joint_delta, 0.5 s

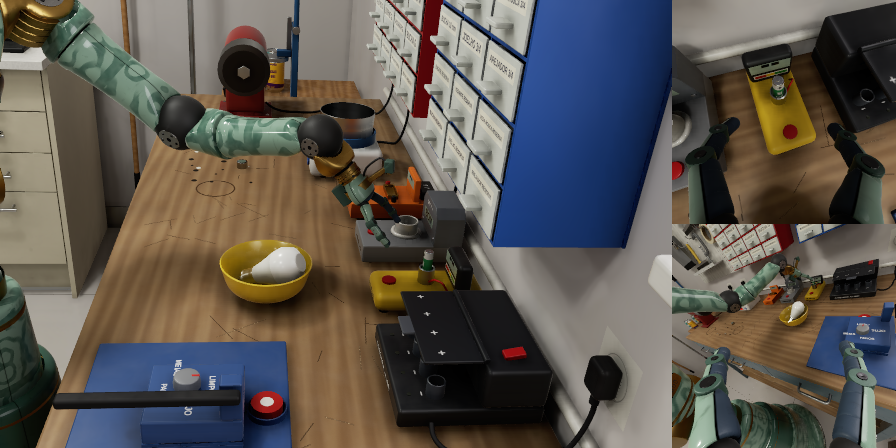R joints 17 25 11 120 98 -92 67, 338 -120 270, 16 95 -28, 91 -25 -32, 83, tips 0 -50 96, 0 49 97. L joints 41 29 -5 62 15 -61 106, 550 400 118, 62 28 -74, 41 -91 0, 70, tips 0 41 96, 0 -40 97. Torso joints 517. Camera 1044 -373 585, -54 71 -45, 77 63 6

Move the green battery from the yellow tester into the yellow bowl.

R500500500501500500500500 L531491499404482613491499t500500500i500500500
